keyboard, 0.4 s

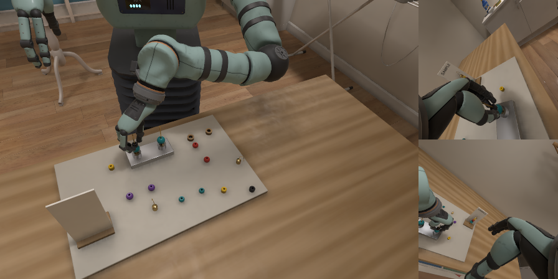R -261 267 428, 0 100 0, 13 0 -99, 81, tips 13 -10 103, 18 89 104, 3 90 105. L -136 478 388, 0 100 0, 54 0 84, 13, tips 12 -25 105, 20 -50 106, 6 -52 105. Camera 1401, 6 76 65, 100 -8 0

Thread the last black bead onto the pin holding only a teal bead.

L> d2 r9 z13 thumb 0 3 0 index 0 -8 0 middle 0 -7 0
